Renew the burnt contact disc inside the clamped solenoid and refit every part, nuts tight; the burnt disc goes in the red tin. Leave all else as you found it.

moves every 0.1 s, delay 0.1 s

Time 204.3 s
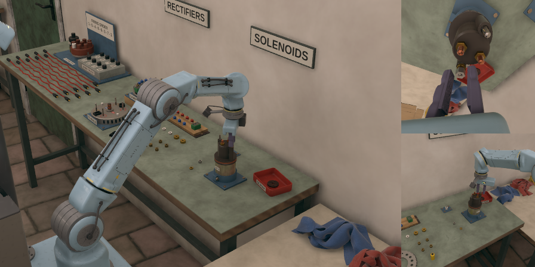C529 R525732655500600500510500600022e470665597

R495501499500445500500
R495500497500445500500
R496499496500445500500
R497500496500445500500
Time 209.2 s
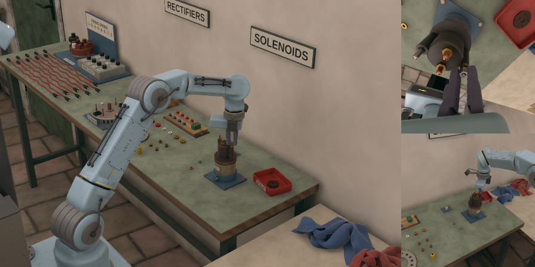C529 R526733652500600500595500470011e463664603

R500500499500527500500
R500500500500513500500
R500500500
hold
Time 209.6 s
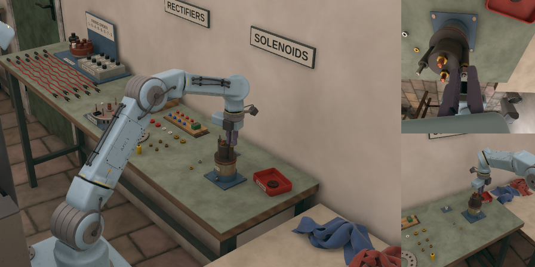C529 R526733652500600500580500440011e461664606

hold
R502500499500499500511
R503500498500497500500
R504500499500488500500
R503500501500475500500
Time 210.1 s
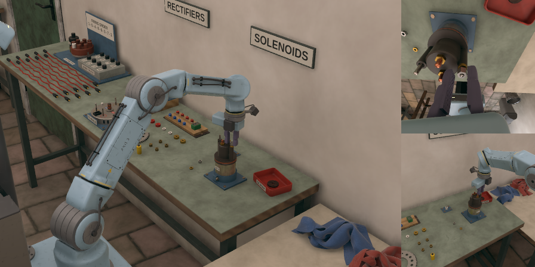C529 R527733651500600500582500443022e461664605

R502501503500460500500
R501501504500450500500
R500500505500446500500
R499500505500445500500
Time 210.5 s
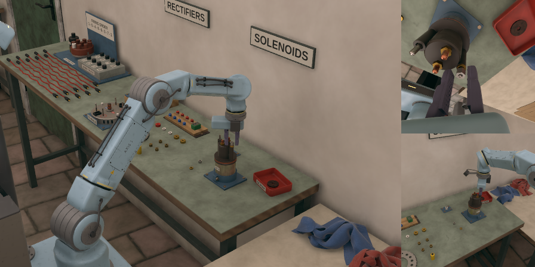C529 R527733652500600500600500502022e464665603

R498500505500445501500
R498500505500446501500
R497500503500446500500
R496500502500444500500e508500489
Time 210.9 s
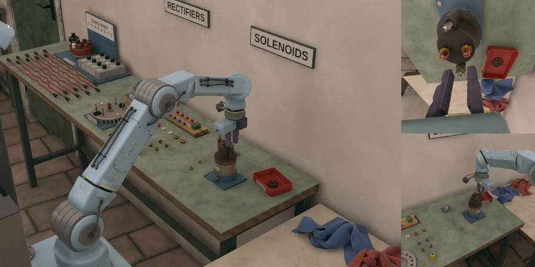C529 R527733655500600500566500575022e468665600

R495500502500444500500
R495500501500445500500
R494500500500445500500
R495500498500444501500
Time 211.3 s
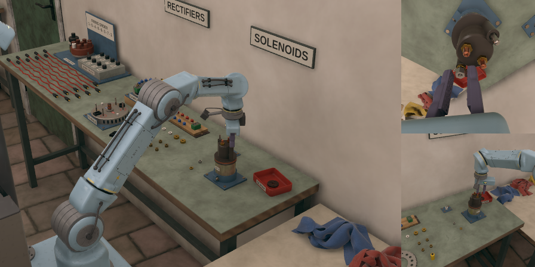C529 R525733655500600500490500599022e471665596

R496500498500444501500
R496500497500444500500
R496500496500445500500
R497500496500447500500
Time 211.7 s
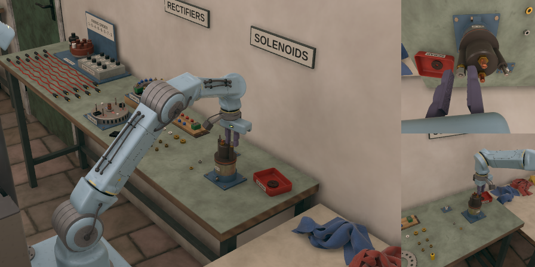C529 R523733654500600500419500559022e473664592

R498500495500447500500e509500487
R500499495500447500500
R501500495500448501500
R501501496500448501500
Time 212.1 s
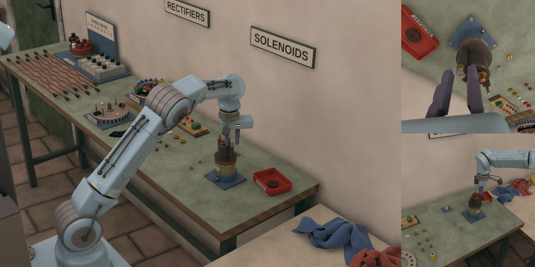C529 R522732652500600500401500484022e476664587

R502500495500447501500
R504500496500447500500
R504500497501448500500
R504500498500454501500
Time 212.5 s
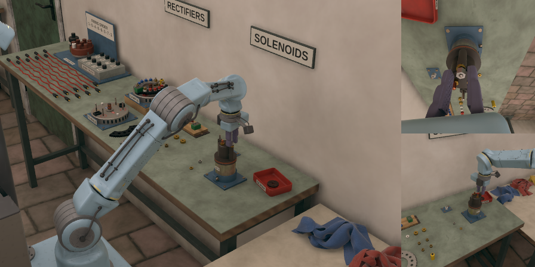C529 R523733650500600500442500419022e480666583

R504500498500462500500
R502500500500474500500
R501500499500487500500
hold
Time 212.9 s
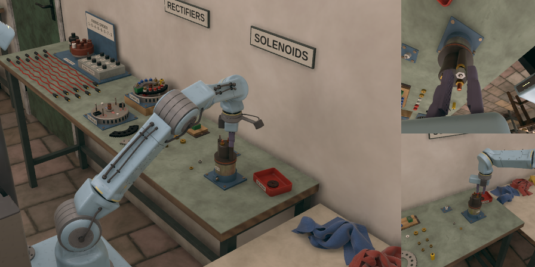C529 R524732650500600500487500401022e482667581

R500500500
hold
hold
R500500503500500500486
R500500505500502500500
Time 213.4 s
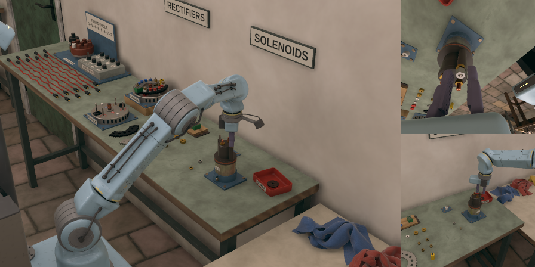C529 R525733650500600500488500401022e482667581

R500500504500512500500e502503502
R500500501500525500500
R499500501500537500495
R499500501500547500500
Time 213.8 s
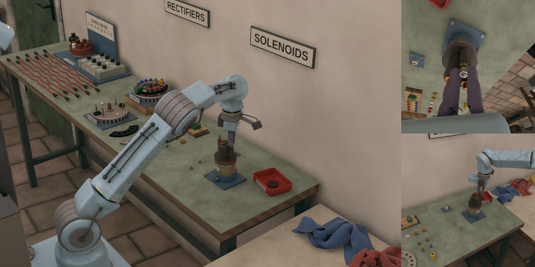C529 R524733651500600500463500407011e483668582

R499500502500550499500
R499500502500552499500
R500500502500552499500
R500500502500553500500
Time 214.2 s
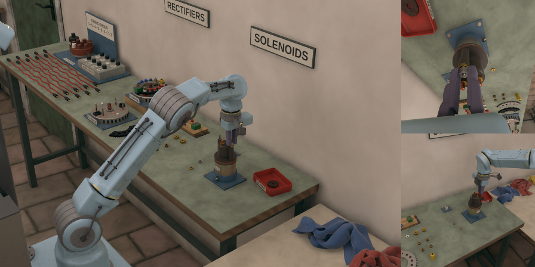C529 R523733652500600500410500457011e479666585

R500500502500553500500
R501500502499554499500
R501500502499554500500e495500508
R501500502499553500500
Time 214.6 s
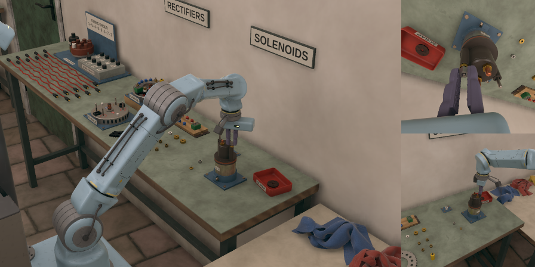C529 R524733653500600500406500535011e475664589

R502500502500552500500
R502500501500553500500
R502500501499555500500
R502500501499555500500
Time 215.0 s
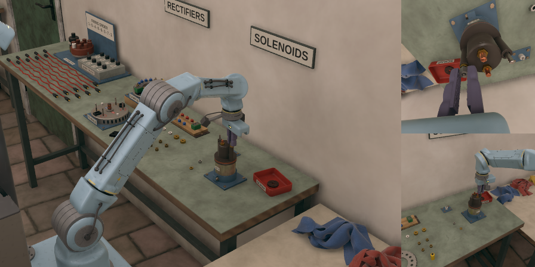C529 R524733654500600501459499591011e473664593

R502500500499556499500
R502500500500554499500
R502500499500556500500
R502500499500556500500e495501507
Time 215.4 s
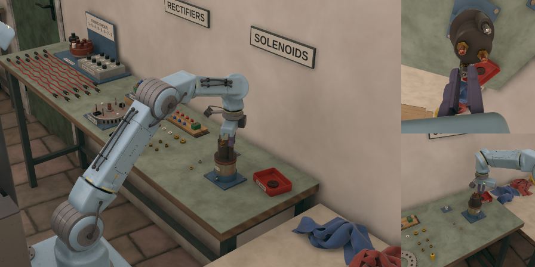C529 R525733654500600500540500591011e469664597

R502500499500555500500
R501500498500556500500
R501500498500554500500
R500500498500554500500
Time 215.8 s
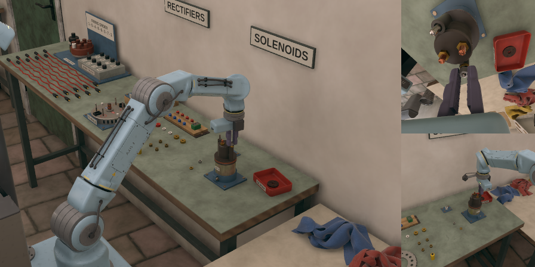C529 R526733653500600500595500532011e466664600

R500500498500555500500
R500500498500552499500
R500500499500542499500
R500500500500529500500
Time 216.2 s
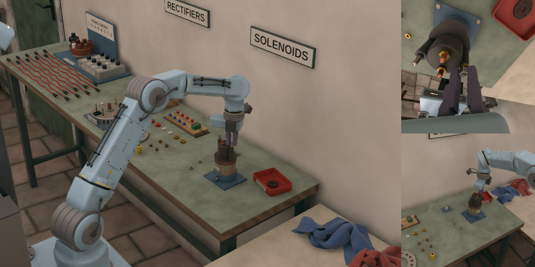C529 R526733652500600500590500457011e462664604

R500500500500514500500
hold
hold
R502500500500500500511
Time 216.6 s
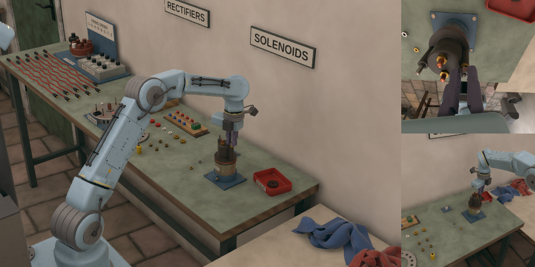C529 R526733651500600500580500440011e460664606

R504500499500498500500
R504500499500487500500
R503501500500474500500
R502500503500460500500
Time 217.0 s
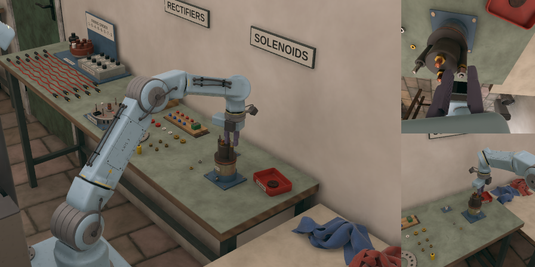C529 R527733651500600500587500451022e462665605

R502500505500450500500e512501491
R501500505500446500500
R500500504500445500500
R497501505500445500500
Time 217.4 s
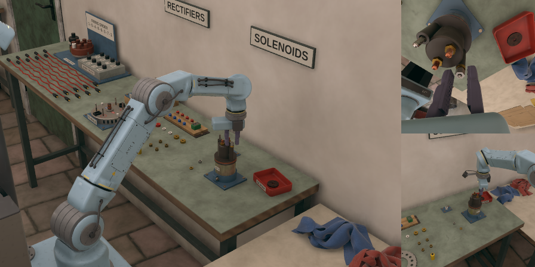C529 R528733653500600500598500522022e466665602

R497500504500444501500
R496500503500446501500
R496500503500444500500
R495500502500445500500
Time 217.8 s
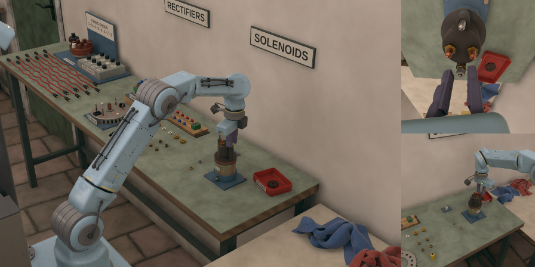C529 R526733655500600500550500587022e469665599

R495500501500444500500
R495500500500445501500
R495500499500446501500e508499488
R495500498500445500500e508499487
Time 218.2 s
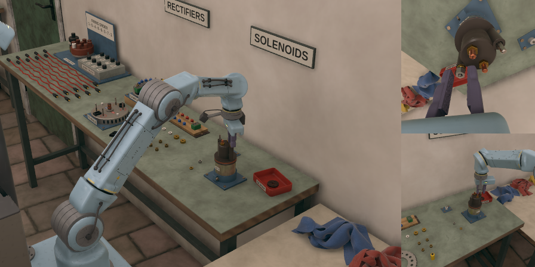C529 R524733655500600500469500595022e471665595

R496500496500444500500
R496500496500445500500
R498500496500446500500
R499500495500447500500
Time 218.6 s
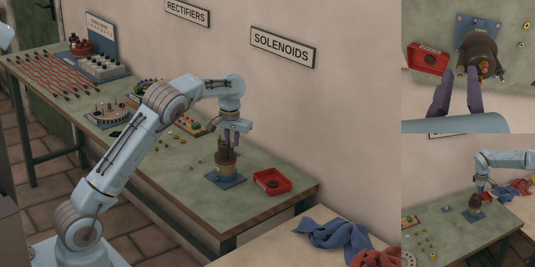C529 R522733654500600500409500542022e474664590

R500500495500447501500
R501500495500448501500
R501500495500448501500
R502500496501447500500
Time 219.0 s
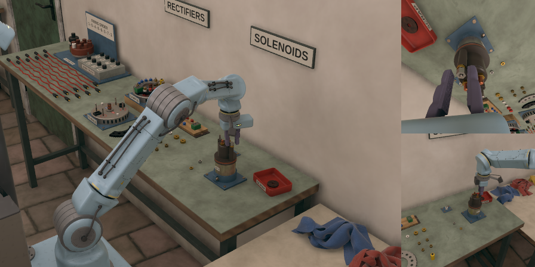C529 R522733651500600500406500465022e477665586

R503500496501447500500e511504489
R504500497500450500500e511506491
R504500498500453500500
R503500499500461500500
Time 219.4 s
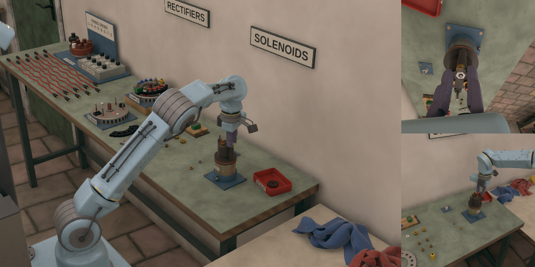C529 R524733650500600500457500410022e481666582

R502500499500474501500
R501500500500488501500
hold
hold
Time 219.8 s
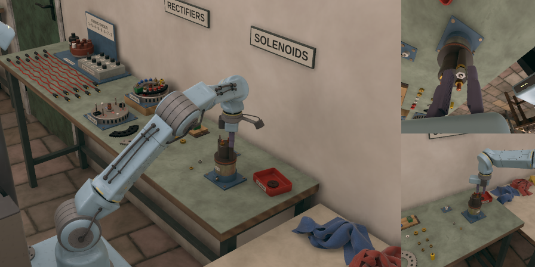C529 R525733650500600500489500401022e483668581

R501500502500500500486
R501500504500502500500
R500500504500513499500
R498500502500525499500
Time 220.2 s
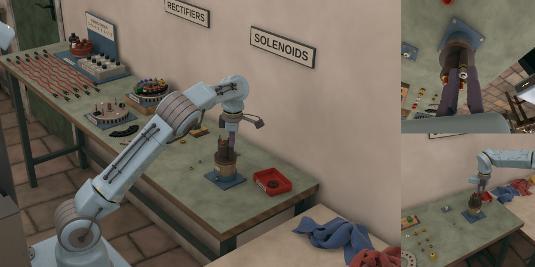C529 R525733651500600500485500401012e483668581

R498500501500537500495
R498500502500546500500
R498500502500550500500
R498500503500552500500e494497506
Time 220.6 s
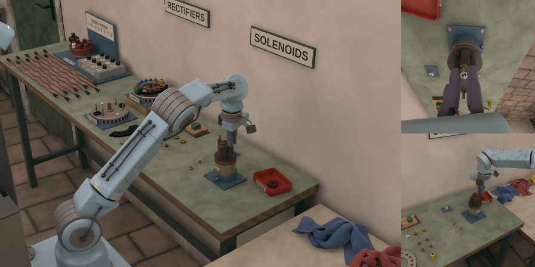C529 R524733651500600500433500426011e481667584

R499500503500553500500
R499500503500553499500
R500500503499552499500
R500500504500553500500
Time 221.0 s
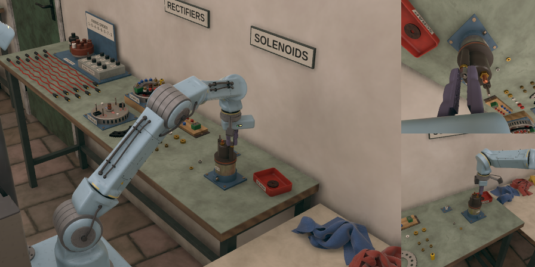C529 R523733652500600500400500495011e478665586

R501500504500553500500
R502500503500552500500
R502501503500554499500
R503501502499555499500e495501508
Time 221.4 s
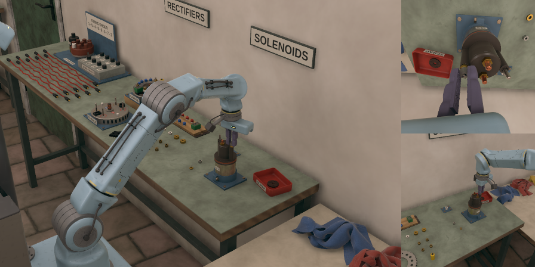C529 R524733653500600500427499568011e474664591

R503501502500554500500
R503501501500555500500
R503501501500554500500
R504501500500556500500
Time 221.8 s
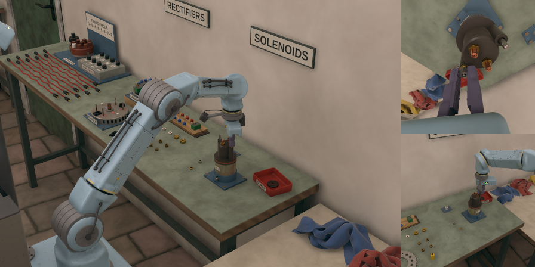C529 R525733654500600500499500600011e471664594

R503501499500556500500
R503501499499555500500
R503501498499555500500
R502501498500556499500
